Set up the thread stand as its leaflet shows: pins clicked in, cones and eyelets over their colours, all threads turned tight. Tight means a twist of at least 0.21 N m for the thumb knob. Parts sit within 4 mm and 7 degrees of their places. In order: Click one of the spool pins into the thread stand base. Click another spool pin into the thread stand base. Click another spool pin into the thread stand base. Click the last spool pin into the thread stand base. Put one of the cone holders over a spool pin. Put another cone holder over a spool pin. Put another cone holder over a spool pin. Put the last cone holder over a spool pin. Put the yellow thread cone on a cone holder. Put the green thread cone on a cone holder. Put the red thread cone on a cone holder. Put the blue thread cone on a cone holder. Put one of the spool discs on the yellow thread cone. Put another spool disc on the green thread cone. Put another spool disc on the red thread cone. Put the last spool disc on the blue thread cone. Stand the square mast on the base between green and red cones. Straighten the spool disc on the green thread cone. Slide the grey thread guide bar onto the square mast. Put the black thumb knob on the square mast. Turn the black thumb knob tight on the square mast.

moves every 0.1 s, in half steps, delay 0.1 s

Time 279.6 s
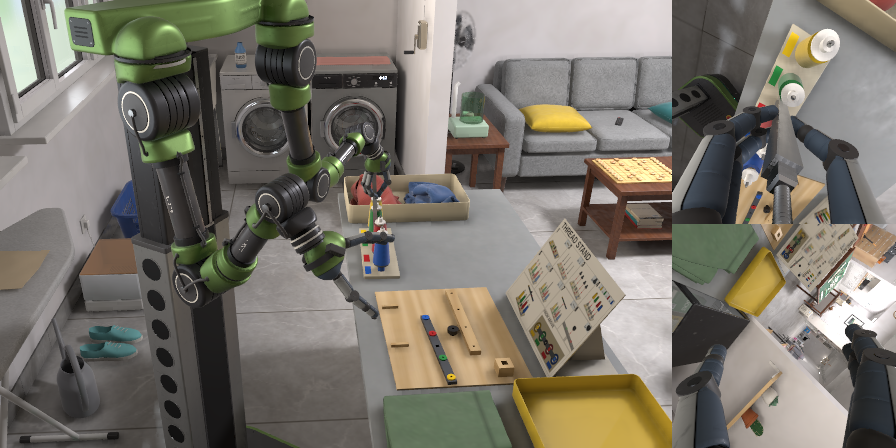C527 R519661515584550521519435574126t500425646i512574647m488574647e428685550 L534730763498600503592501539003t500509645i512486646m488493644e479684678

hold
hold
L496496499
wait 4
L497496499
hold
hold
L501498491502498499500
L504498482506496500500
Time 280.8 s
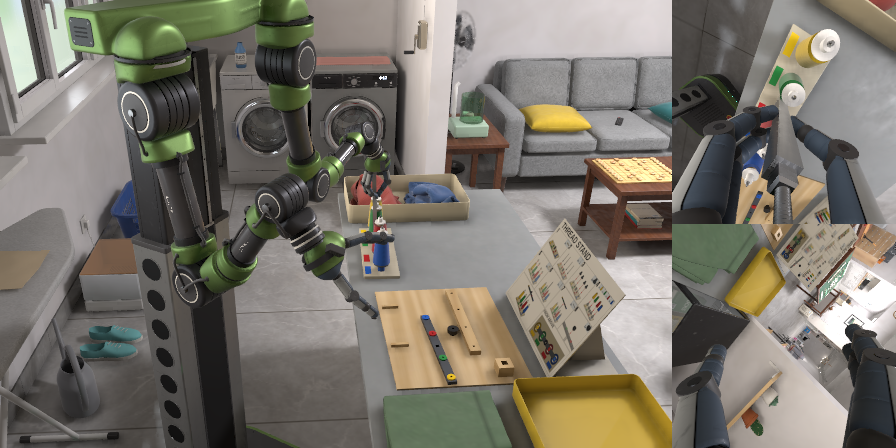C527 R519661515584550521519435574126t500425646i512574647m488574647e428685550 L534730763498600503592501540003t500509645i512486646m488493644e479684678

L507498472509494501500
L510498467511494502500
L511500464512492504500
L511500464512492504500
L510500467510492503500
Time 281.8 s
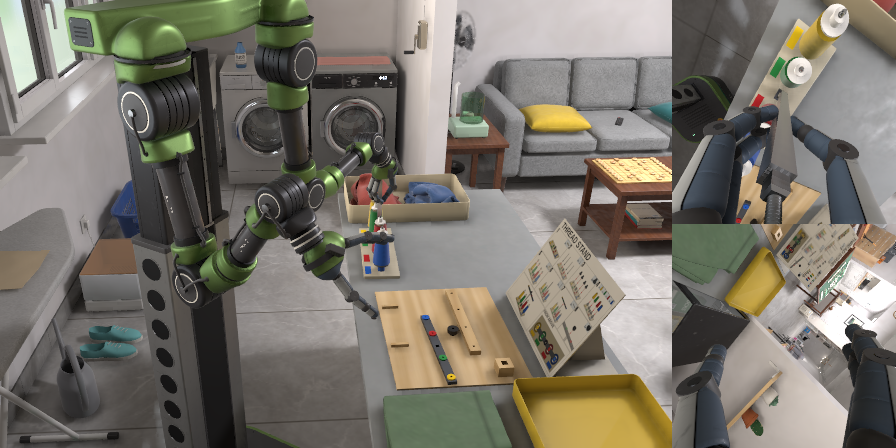C527 R519661515584550521519435574126t500425646i512574647m488574647e427685550 L538730753494599515588498547003t500509645i512486646m488493644e476686667

hold
hold
L498500501
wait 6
L497498499498500501500
hold
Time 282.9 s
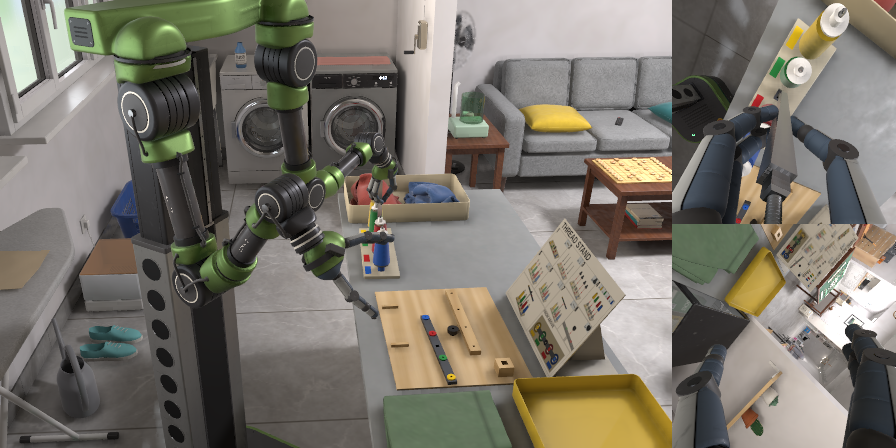C527 R519661515584550521519435574126t500425646i512574647m488574647e427685550 L538731753494599515588498547003t500509645i512486646m488493644e476686667

L496500499494500502500
L496500501492500501500
L496500501492500501500
L496498501494500500500
hold
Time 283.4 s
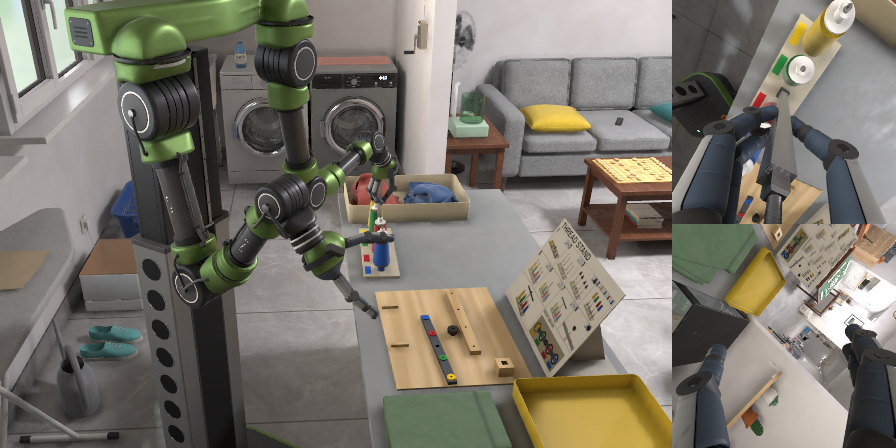C527 R519661515584550521519435574126t500425646i512574647m488574647e427685550 L538731753493599510588501547003t500509645i512486646m488493644e477686668

L497498499
hold
L497498499
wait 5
L497500499
L499504498
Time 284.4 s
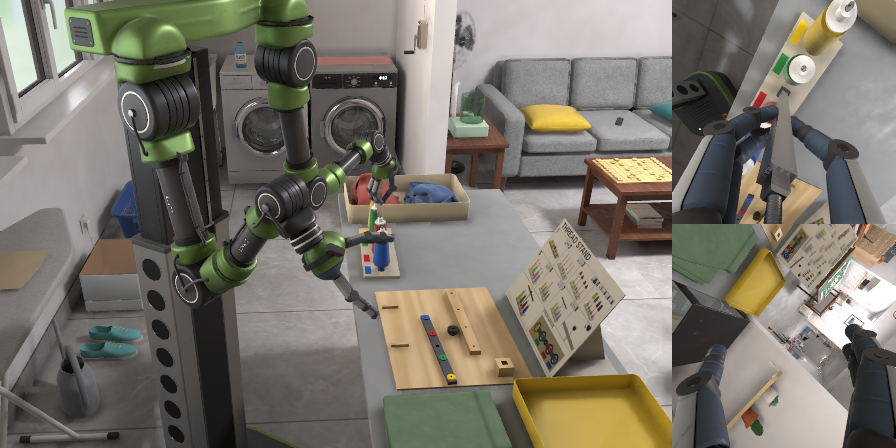C527 R519661515584550521519435574126t500425646i512574647m488574647e427685550 L538731753493599509588502547003t500509645i512486646m488493644e477686669

L499510498
L497512499
L497512499
L497512499
hold
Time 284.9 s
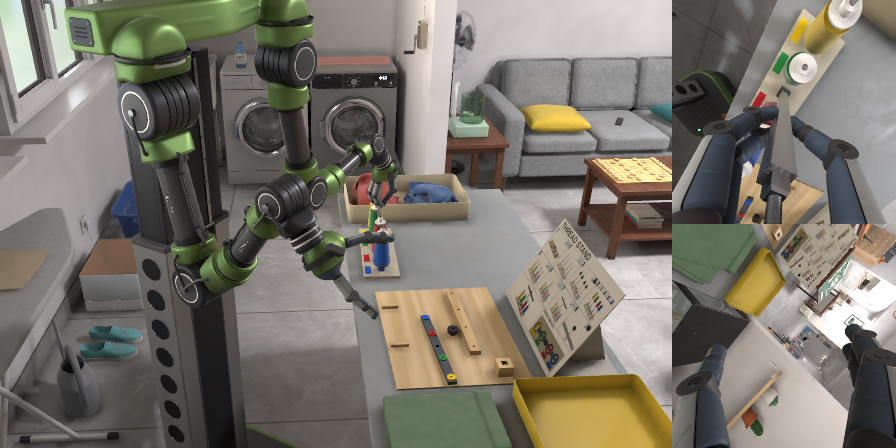C527 R519661515584550521519435574126t500425646i512574647m488574647e427685550 L538734753493599509588502547003t500509645i512486646m488493644e477686669

hold
hold
hold
L496506499
L496516499
L497526499
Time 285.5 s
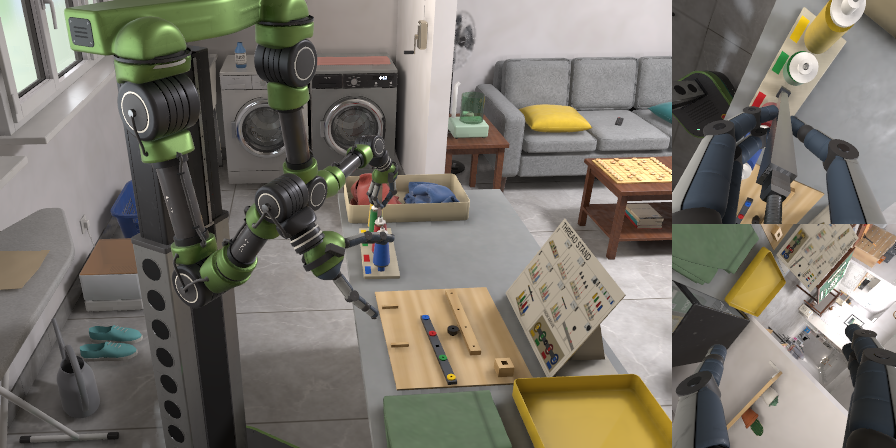C527 R519661515584550521519435574126t500425646i512574647m488574647e427685550 L538736752493599509588502547003t500509645i512486646m488493644e477686669

L498530501
L497528499
L498520501
L497510499
hold
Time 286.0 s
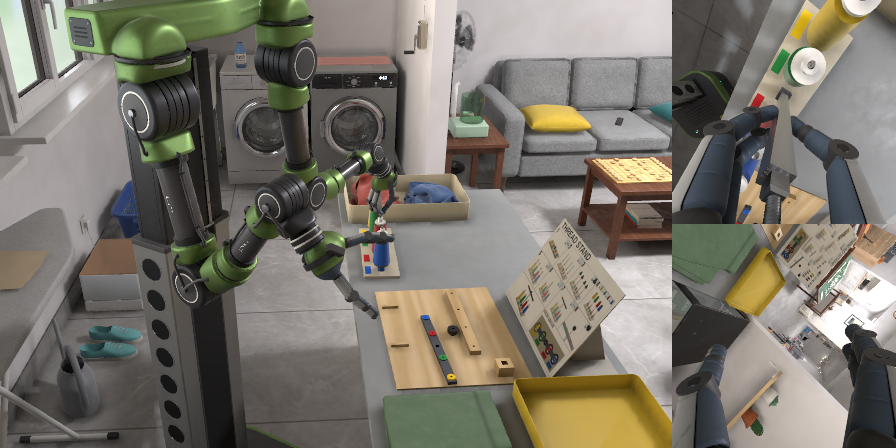C527 R519661515584550521519435574126t500425646i512574647m488574647e427685550 L538742753493599509588502547003t500509645i512486646m488493644e477686668

hold
hold
Lt500497499i500506498
Lt500499500i500501500
Lt500502500i500499500m500498500
Lt500503500i500497500m500497500
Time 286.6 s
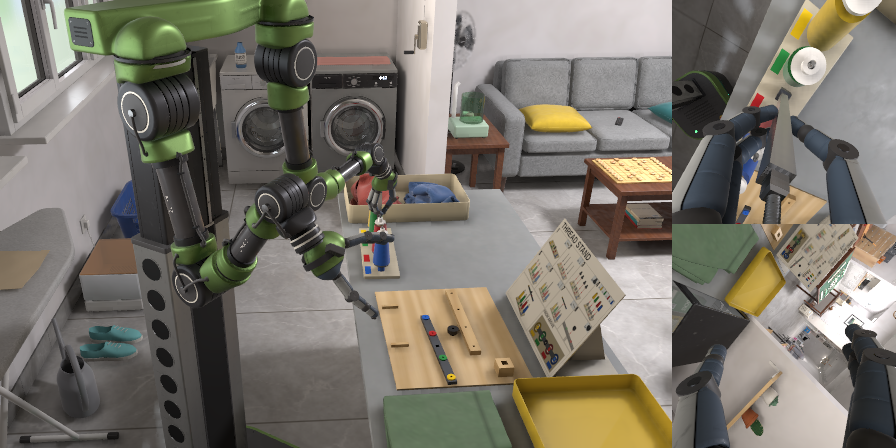C527 R519661515584550521519435574126t500425646i512574647m488574647e427685550 L538742752493599509588502547004t500510645i512485647m488493644e477686668

Lt500504499i500496499m500495500
Lt500510500i500492500m500491501
Lt500510500m500490502
Li500498501m500491502
hold
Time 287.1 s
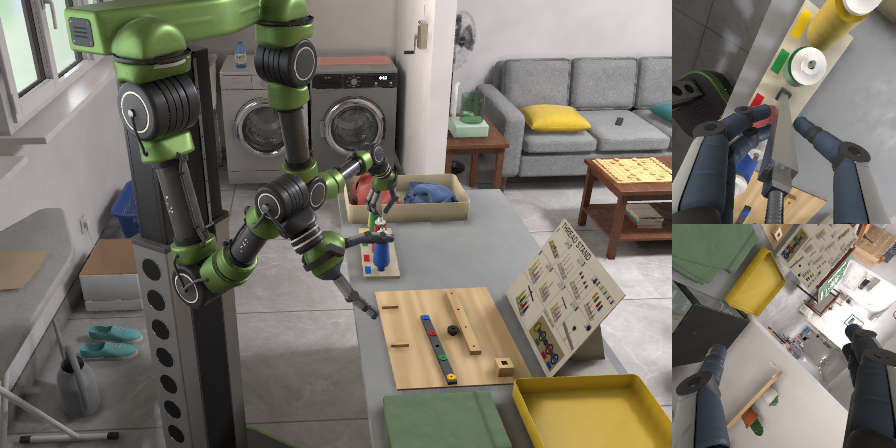C527 R519661515584550521519435574126t500425646i512574647m488574647e427685550 L538742752493599509588502547023t500521645i512477646m488483645e477686668

Li500501500m500497501
hold
Lm500499500
Lm500499500
hold
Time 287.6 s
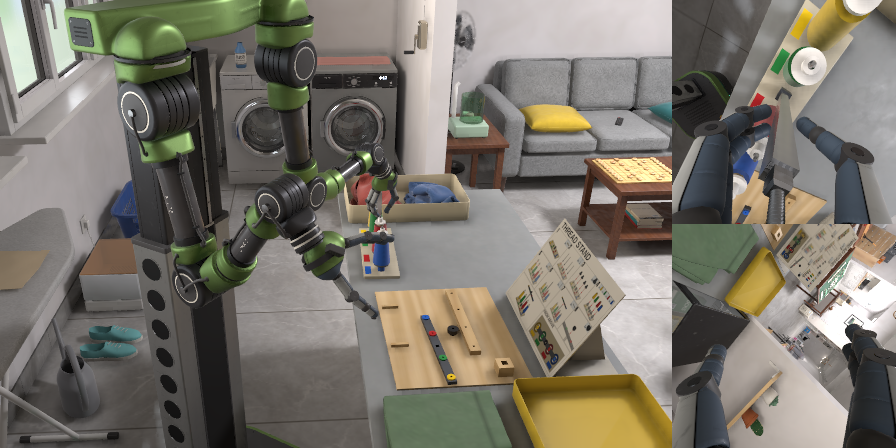C527 R519661515584550521519435574126t500425646i512574647m488574647e427685550 L538742752493599509588502547027t500523645i512478647m488479646e477686668

hold
L491488511497504499500
L487478524496508499500
L483466542493512498500
L481462555489518498500
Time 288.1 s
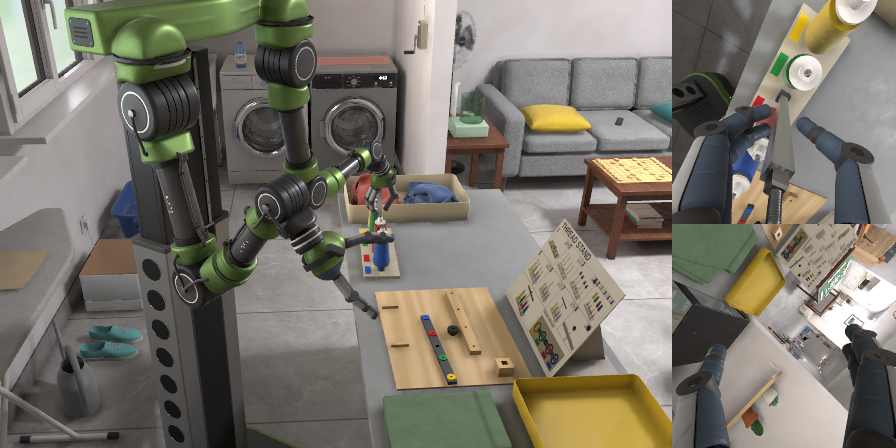C527 R519661514584550521519435574126t500425646i512574647m488574647e427685550 L537740755494599508590502544027t500523645i512478647m488478646e477686670

L487466568486524496500
L494480570486526496500
L499506553489520498500
L498528532493512498500
L498536511
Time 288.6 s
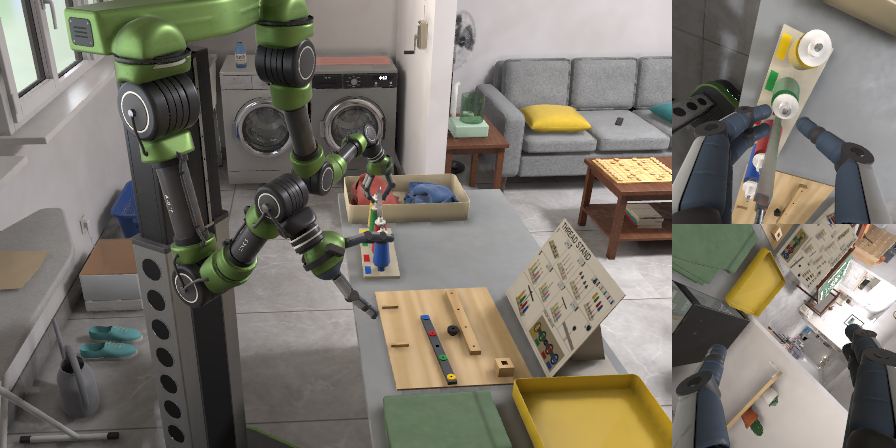C527 R519661515584550521519435574126t500425646i512574647m488574647e427685550 L536736768496600499596504529027t500523645i512478647m488478646e482682684

L497530503
L497518499
hold
hold
hold
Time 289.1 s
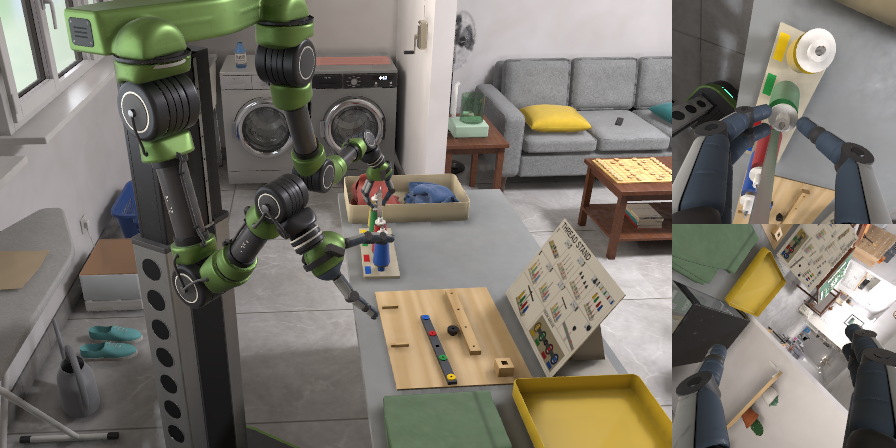C527 R519661514584550521519435574126t500425646i512574647m488574647e428685550 L536741768496600499596504528027t500523645i512478647m488478646e483681687

hold
Lt500497500i500504500m500504500
Lt500492500i500508500m500507500
Lt500495499i500504499m500504499
Lt500498500i500503500m500502500
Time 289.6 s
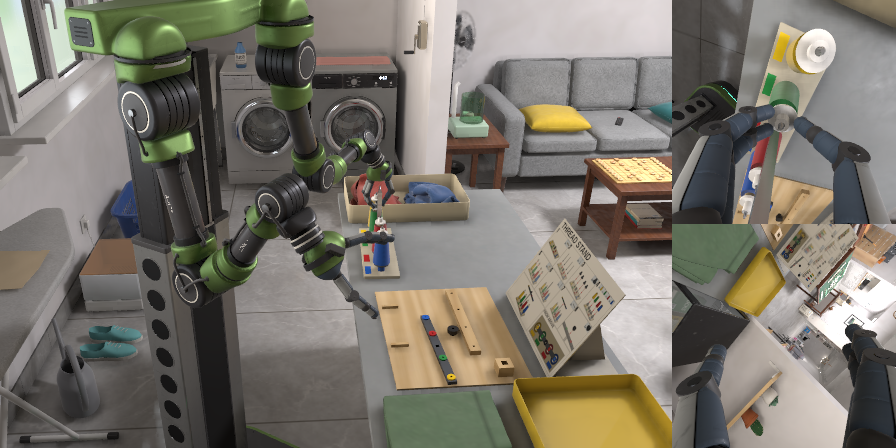C527 R519661515584550521519435574126t500425646i512574647m488574647e428685550 L536742769496600499596504528018t500518645i512483647m488483647e483681687

Lt500496500i500505500m500504500
Lt500497501
Lt500496500m500504500
Lt500495498i500505498m500505498
Lt500487494i500510496m500510496
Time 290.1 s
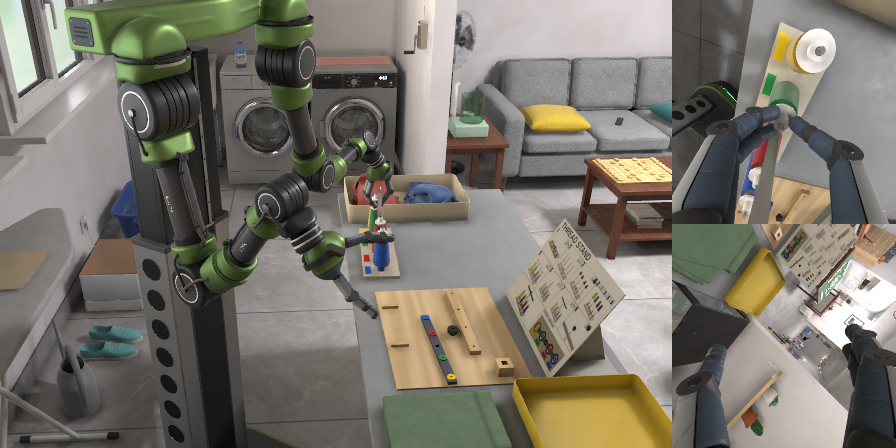C527 R519661515584550521519435574126t500425646i512574647m488574647e428685550 L536742769496600499596504528009t500514645i512488647m488487646e483681687

Lt500483492i500513495m500513495
Lt500486493i500511495
Li500511495m500512495
Lt500490496i500509496m500510496
hold
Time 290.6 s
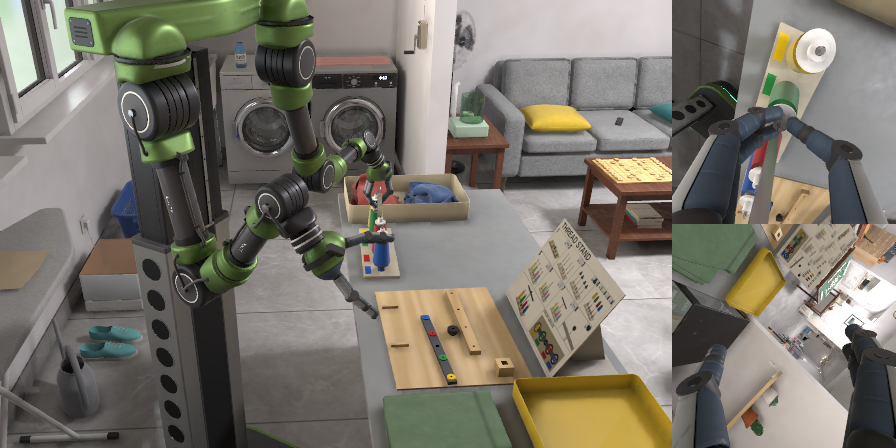C527 R519661515584550521519435574126t500425646i512574647m488574647e428685550 L536742769496600499596504528003t500510643i512491645m488489646e483681687

hold
L499498498
L503498497
L505500496
L505500496
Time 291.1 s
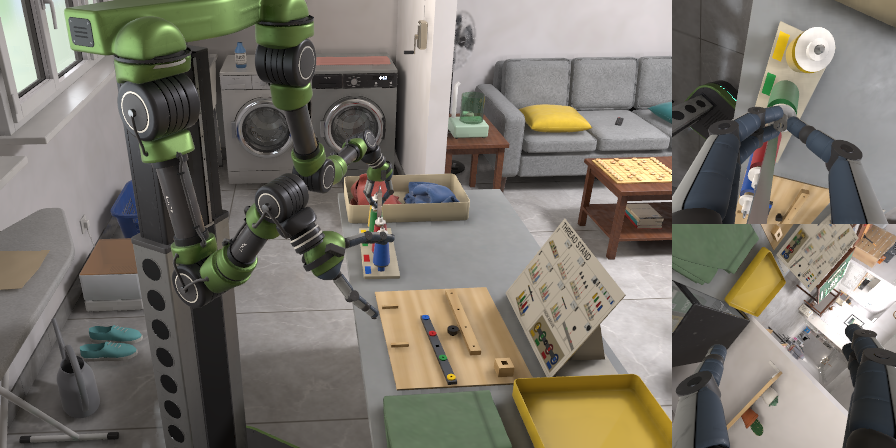C527 R519661515584550521519435574126t500425646i512574647m488574647e428685550 L536742768496600499596504528003t500511644i512491645m488489646e483681687

L503500497
L503498497
hold
hold
hold
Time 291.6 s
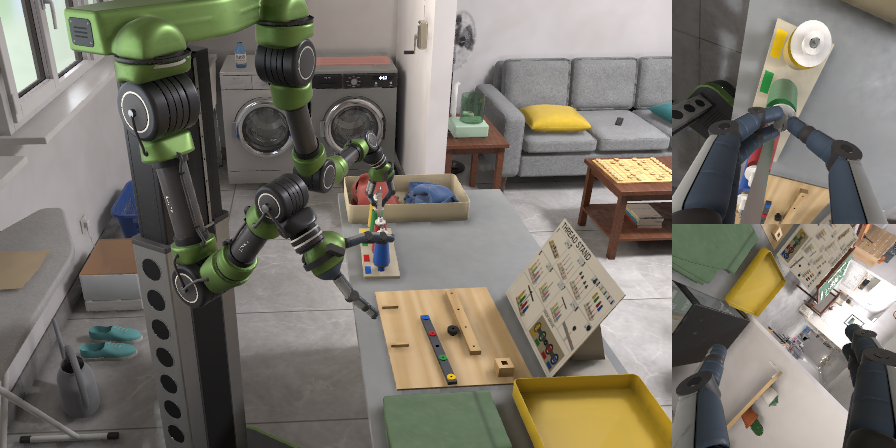C527 R519661515584550521519435574126t500425646i512574647m488574647e428685550 L537742768496600499596504528003t500511644i512491645m488489646e483681687

Lt500493497i500507497m500507497
Lt500497499i500502499m500503499
Lt500501500i500499500m500499500
Lt500502500i500498500m500498500
Lt500503500i500497500m500497500
Lt500504500i500496500m500496500
Lt500507501i500492501m500494501
Lt500506501
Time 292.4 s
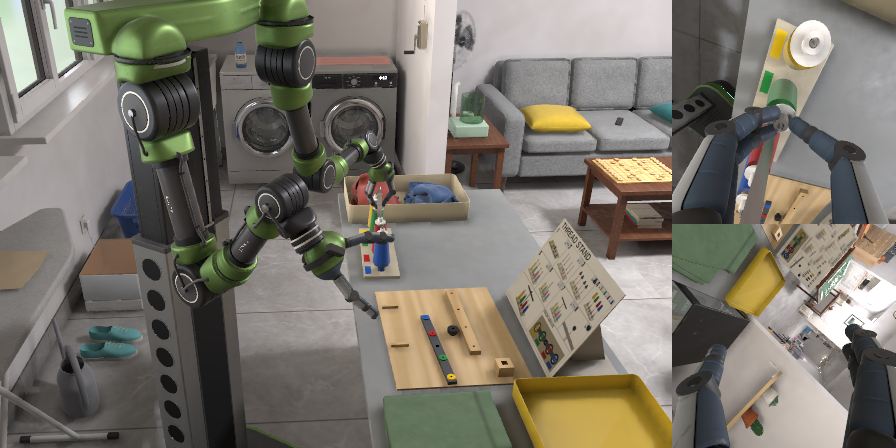C527 R519661515584550521519435574126t500425646i512574647m488574647e428685550 L537742768496600499596504528011t500514644i512487646m488485646e483681687

hold
Lt500502501i500497500m500498500
hold
Li500499500
hold
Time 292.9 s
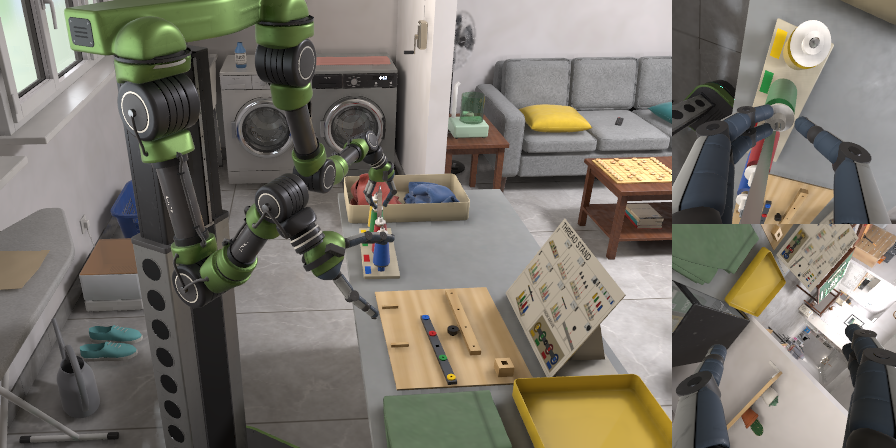C527 R519661515584550521519435574126t500425646i512574647m488574647e428685550 L537742768496600499596504528023t500521646i512480646m488480646e483681687

hold
L496482499t500504500i500496500m500496500
L499464498500502500500
L514440497499510498500
L533428493499522498500
L552436493499532498500t500501500
